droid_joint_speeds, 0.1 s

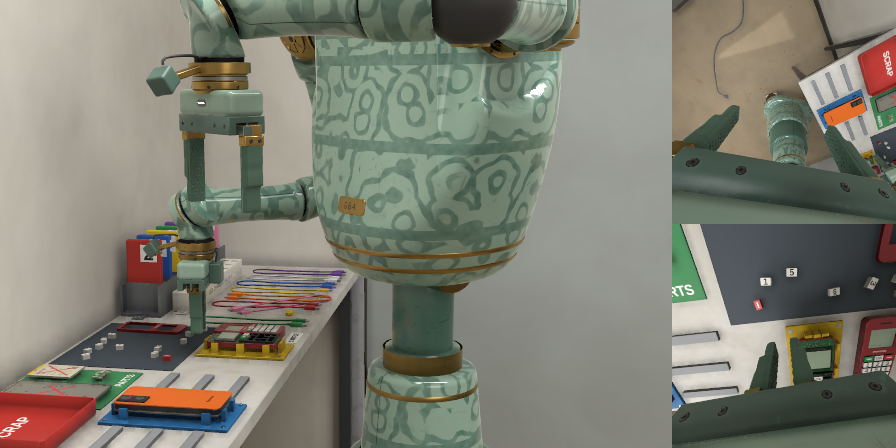R joints -26 10 18 115 52 -110 65, 195 -371 59, 0 0 -100, -65 -76 0, 17. L joints 90 34 -89 102 124 -109 103, 442 134 360, 0 0 -100, 0 -100 0, 110. Torso joints 500. Base. Camera 1001 1070 503, -60 -78 -16, -79 61 0

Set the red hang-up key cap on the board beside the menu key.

[0.48, 0.19, -0.19, -0.78, -0.16, 0.40, -0.34, 0.85, 0.00, -0.01, 0.00, 0.00, 0.00, 0.00, 0.01, 0.00, 0.000, 0.000, 0.000, 0.00]
